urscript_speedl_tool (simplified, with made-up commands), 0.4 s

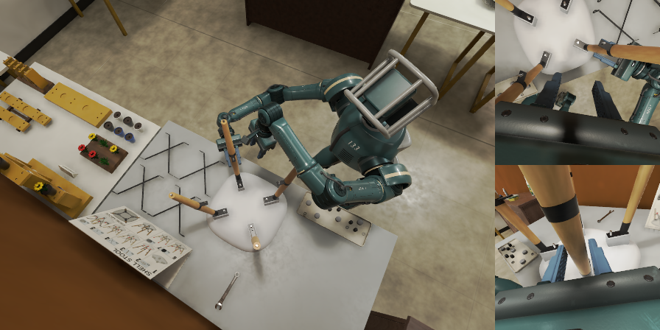R -122 1085 488, 24 19 -95, -97 1 -24, 35. L -18 898 458, -23 97 -8, -45 -3 89, 50. Base. Camera 2003, -5 91 40, 100 6 0

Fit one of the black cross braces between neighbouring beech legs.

right: speedl(in_tool([0.001, 0.000, -0.018, 0.00, 0.00, 0.00]), a=5)
right: rq_move(157)
left: speedl(in_tool([0.008, 0.006, -0.008, -0.07, 0.02, -0.04]), a=5)
left: rq_move(138)
set_base([0.000, 0.000, 0.000])
